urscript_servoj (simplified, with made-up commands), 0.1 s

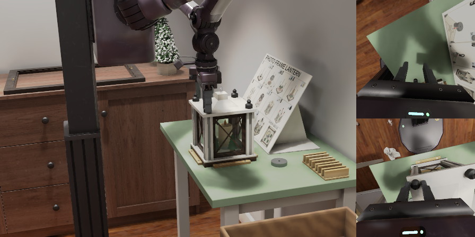R joints 116 27 -128 138 -57 -3 -162, 286 -115 200, 0 0 -100, 10 99 0, 31. L joints 99 53 -126 120 -62 -10 -145, 370 228 132, 0 0 -100, 89 -46 0, 38. Torso joints 814. Base. Camera -124 -1646 682, 19 93 -31, 98 -21 -4
right: servoj([2.0195, 0.4775, -2.2327, 2.4131, -0.9902, -0.0456, -2.8213])
right: rq_move(184)
left: servoj([1.7204, 0.9294, -2.1967, 2.0900, -1.0845, -0.1685, -2.5247])
left: rq_move(167)
set_torso([0.814])
set_base([0.000, 0.000, 0.0000])

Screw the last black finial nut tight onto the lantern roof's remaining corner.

right: servoj([2.0193, 0.4772, -2.2327, 2.4129, -0.9904, -0.0455, -2.8197])
right: rq_move(226)
set_base([0.000, 0.000, -0.0001])
